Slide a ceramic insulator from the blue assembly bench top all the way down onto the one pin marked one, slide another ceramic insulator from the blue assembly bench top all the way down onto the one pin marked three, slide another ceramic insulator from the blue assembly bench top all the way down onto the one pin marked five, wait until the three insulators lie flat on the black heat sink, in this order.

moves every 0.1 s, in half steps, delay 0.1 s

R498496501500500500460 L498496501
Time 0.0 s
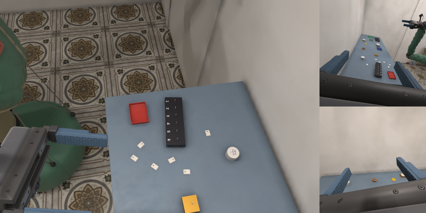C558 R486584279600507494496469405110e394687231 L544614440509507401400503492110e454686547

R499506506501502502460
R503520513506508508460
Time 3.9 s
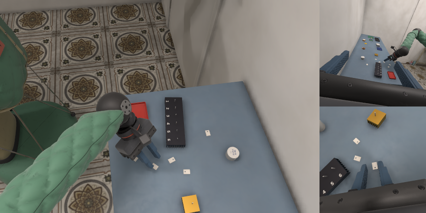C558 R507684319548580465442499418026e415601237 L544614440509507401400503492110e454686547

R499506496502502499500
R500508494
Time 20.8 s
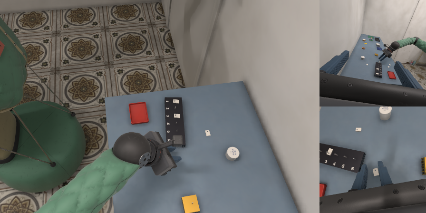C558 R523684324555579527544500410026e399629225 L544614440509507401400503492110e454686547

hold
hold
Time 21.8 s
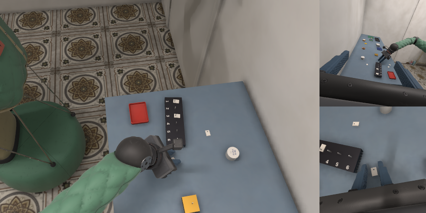C558 R524689324554580526544500410026e400627226 L544614440509507401400503492110e454686547

hold
hold
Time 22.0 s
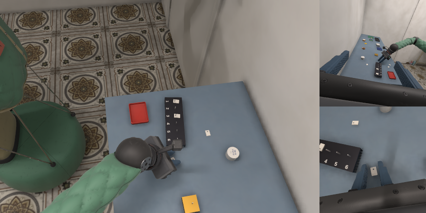C558 R524690324554580527544500410026e400628226 L544614440509507401400503492110e454686547

R498498501500500500474
hold
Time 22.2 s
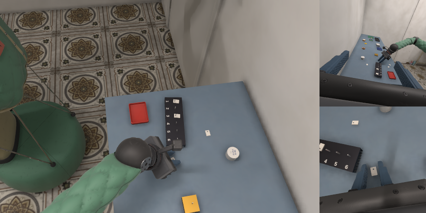C558 R523690324554580526544500410026e400628226 L544614440509507401400503492110e454686547

hold
hold
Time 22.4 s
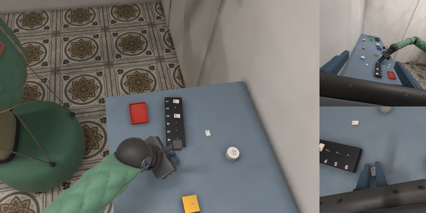C558 R524690324554580527544500410013e401627226 L544614440509507401400503492110e454686547

hold
hold
R496482499
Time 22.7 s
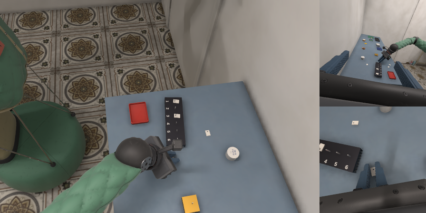C558 R524690324554580526544500410013e401627226 L544614440509507401400503492110e454686547

R498464501500502500500
R499442512500504500500
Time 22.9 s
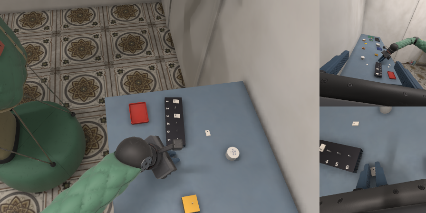C558 R524688324554580527544500410013e400628226 L544614440509507401400503492110e454686547

R501430527500506500500e528426519
R507446555500508500500
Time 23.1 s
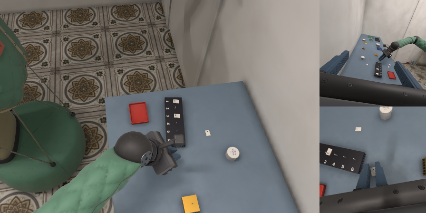C558 R524682326555580526542500409013e401625226 L544614440509507401400503492110e454686547

R511470581500508500500
R512492585500508500500
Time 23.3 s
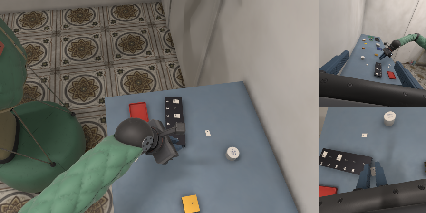C558 R525677333556580524539500408013e405615229 L544613440509507401400503492110e454686547

R509508570500508498500
R505516547500506498500
